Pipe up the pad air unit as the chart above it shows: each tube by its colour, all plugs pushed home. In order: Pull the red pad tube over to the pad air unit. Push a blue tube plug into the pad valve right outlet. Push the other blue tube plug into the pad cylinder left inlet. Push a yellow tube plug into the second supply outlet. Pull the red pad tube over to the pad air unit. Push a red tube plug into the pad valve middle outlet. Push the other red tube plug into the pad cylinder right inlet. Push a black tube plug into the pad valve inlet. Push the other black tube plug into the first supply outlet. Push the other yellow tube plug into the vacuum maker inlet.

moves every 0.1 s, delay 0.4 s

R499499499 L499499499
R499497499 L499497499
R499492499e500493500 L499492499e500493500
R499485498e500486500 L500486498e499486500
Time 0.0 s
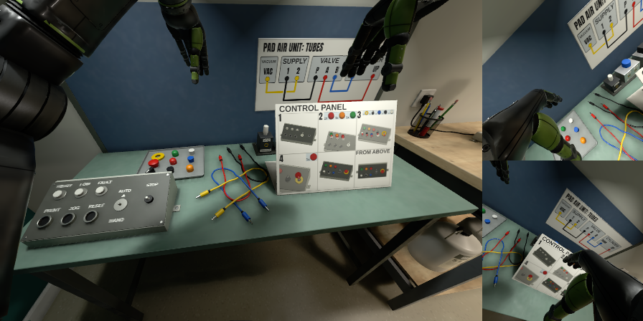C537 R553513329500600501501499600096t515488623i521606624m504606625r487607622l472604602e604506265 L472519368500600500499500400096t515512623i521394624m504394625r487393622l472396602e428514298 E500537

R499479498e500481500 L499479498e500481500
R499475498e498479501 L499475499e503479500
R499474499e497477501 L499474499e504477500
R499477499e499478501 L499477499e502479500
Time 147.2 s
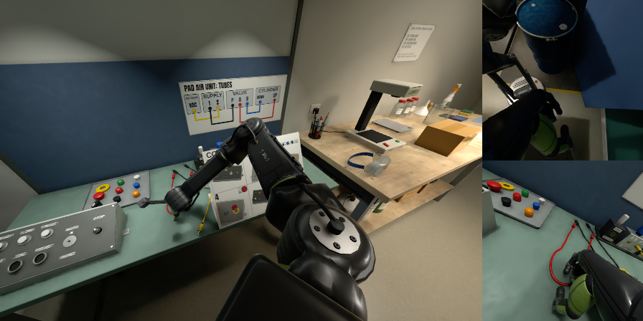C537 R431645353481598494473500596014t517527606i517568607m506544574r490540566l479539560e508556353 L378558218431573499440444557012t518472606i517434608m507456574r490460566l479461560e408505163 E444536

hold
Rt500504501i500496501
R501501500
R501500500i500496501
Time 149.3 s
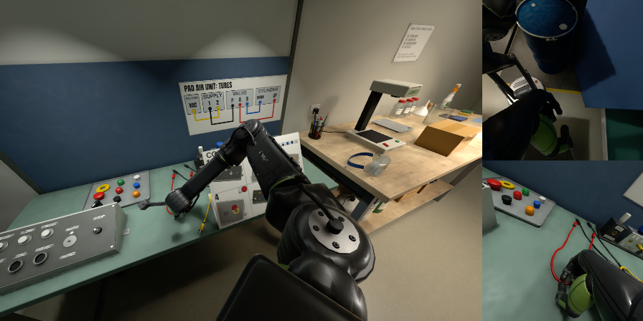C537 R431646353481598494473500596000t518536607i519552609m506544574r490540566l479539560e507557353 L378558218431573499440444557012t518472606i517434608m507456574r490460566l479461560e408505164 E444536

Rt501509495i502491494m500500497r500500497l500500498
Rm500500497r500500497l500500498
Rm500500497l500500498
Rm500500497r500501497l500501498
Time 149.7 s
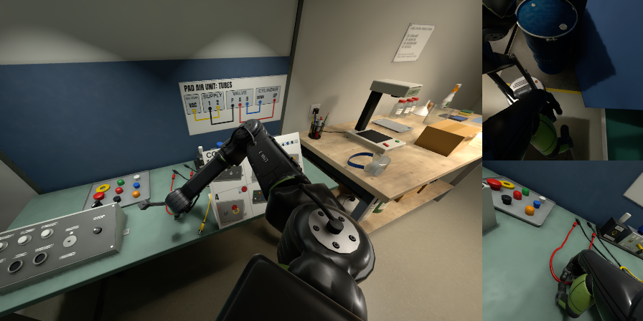C537 R431646352481598494473500596000t518536607i519552609m507544570r490540562l479539556e507557353 L378558218431573499440444557012t518472606i517434608m507456574r490460566l479461560e408505163 E444536

Rm500500497l500501498
Rm500500497l500501498
Rm500501498r499501499
Rl500501499
Rr499501499
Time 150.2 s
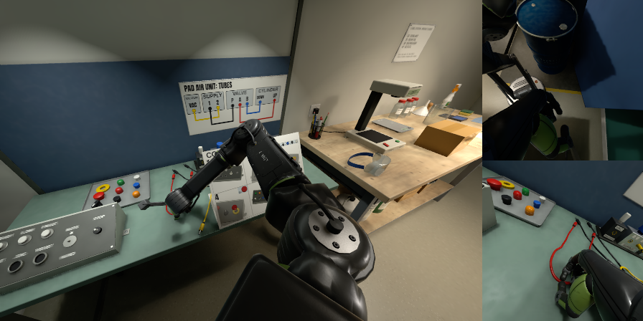C537 R431646352481598494473500596000t518536607i519552609m507544566r491540559l479540553e507557353 L378558218431573499440444557012t518472606i517434608m507456574r490460566l479461560e408505163 E444536

Rr500502499
R500496501
R500491502
R500483503
R500476505t500507497i501493496
R499472507t500505498i500495497
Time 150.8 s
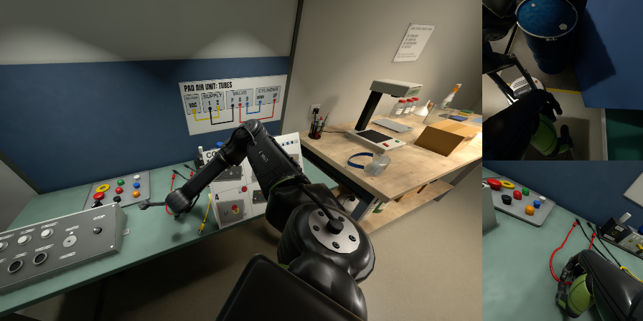C537 R431646352481598494473500596000t518536607i519552609m507545563r490542556l478542551e507557353 L378558218431573499440444557012t518472606i517434608m507456574r490460566l479461560e408505163 E444536

R500470508500499499500m500500501r500500501l500500501
R500467510
R500464513499501498500m500500502
R500460516498502498500r500499501
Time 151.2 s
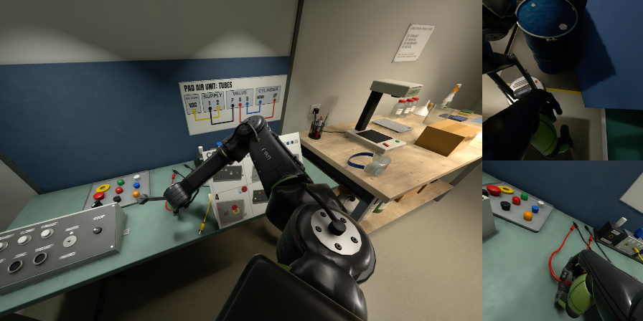C537 R430640354480598494473500596000t518536607i519552609m507545563r490543556l478542551e510554354 L378558218431573499440444557012t518472606i517434608m507456574r490460566l479461560e409505163 E444536

R500458519498501498500l501499501e510480498
R501456520498501498500
R501456519497501498500
R500456519497502497500
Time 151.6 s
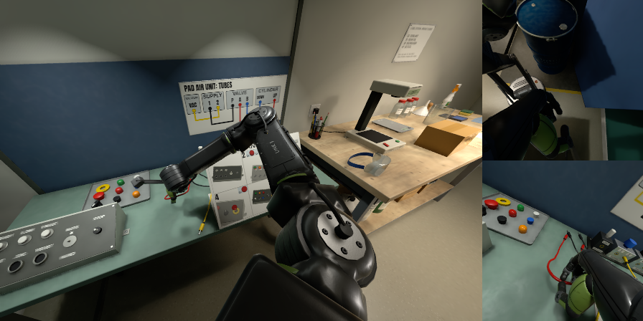C537 R430625359482598494473501596000t517536607i519552609m507545564r490543557l478542552e515547354 L378558218431573499440444557012t518472606i517434608m507456574r490460566l479461560e408505163 E444536

R500456520498502497500
R500456519498501498500
R501456518498501498500
R502455517499501498500
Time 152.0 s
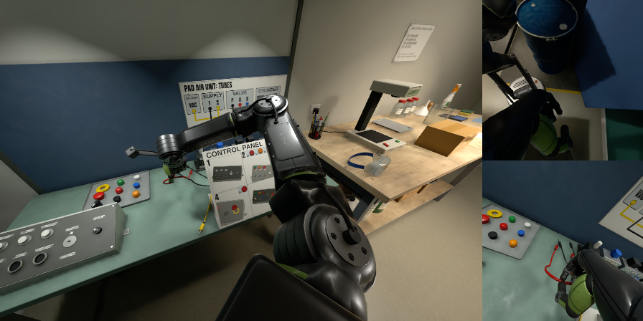C537 R430607367485598490475506597000t517536607i519552609m507545565r490542558l479541553e519540353 L378558218431573499440444557012t518472606i517434608m507456574r490460566l479461560e408505163 E444536

R502454516499501498500e492483493
R502455516499501498500
R502454515499501497500
R502456514499501498500
